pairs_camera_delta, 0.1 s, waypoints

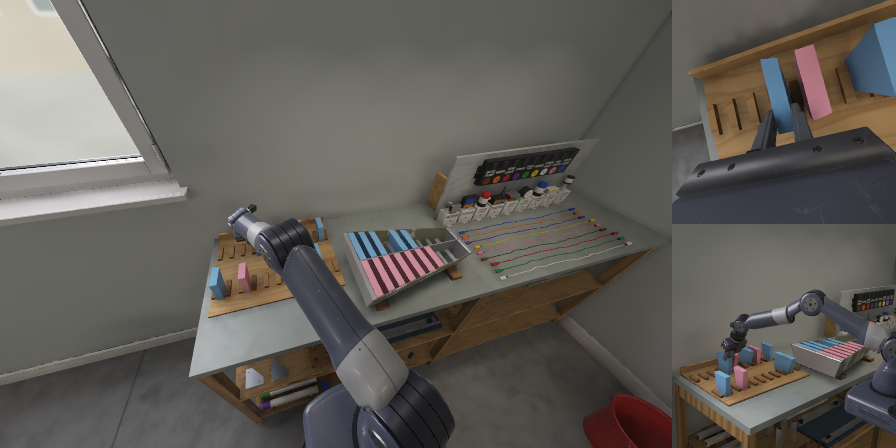R -340 63 943, -14 33 93, 96 -18 21, 21. Base. Camera 760, 0 -76 -65

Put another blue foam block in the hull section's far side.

position x=+0 y=-45 z=-39 rotation rx=+0.1 ry=+0.0 rz=+0.0 grip=-5 | base forward=+0 left=-1 turn_left=+0.0
